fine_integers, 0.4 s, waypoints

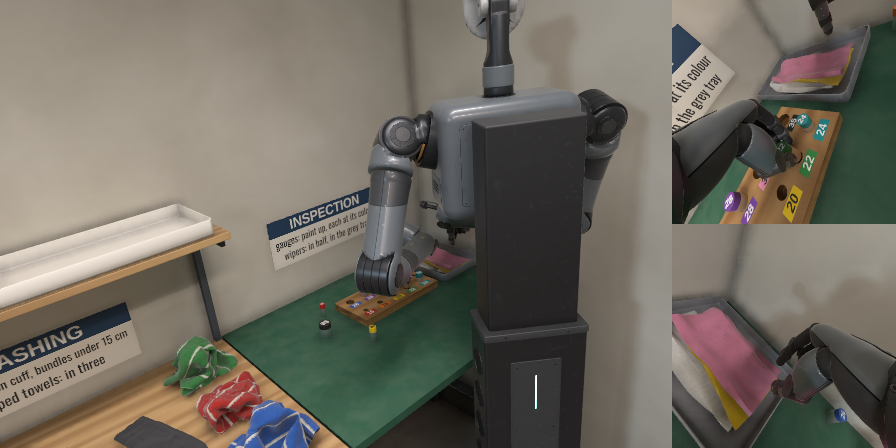R 512 6 113, 10 6 -99, 82 -56 5, 11, tips 17 27 124, 25 66 125, 6 43 74, -13 40 67. L 370 195 64, 4 3 -100, -100 -1 -4, 13, tips 18 -31 123, 25 -59 125, 6 -60 125, -14 -43 56. Base. Camera -1007 341 770, 94 4 -34, -1 -99 -13
51164,562,11271,-27671,-14636,-1826,1144,1655,2690,12365,2524,6621,12526,560,4347,7440,-1309,4014,6692,36969,19502,6401,-22013,21790,-105,1253,1793,-3060,12322,2461,-5930,12464,560,-5997,12499,-1353,-4255,5634,0,0,0

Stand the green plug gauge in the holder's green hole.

51130,546,11303,-27698,-14612,-1852,1167,1659,2649,12403,2477,6632,12524,560,4349,7452,-1328,4012,6703,36963,19499,5926,-22013,21786,-118,0,1893,-5460,11422,2362,-4740,11949,560,-4646,11884,-1343,-4259,5625,5,1,4
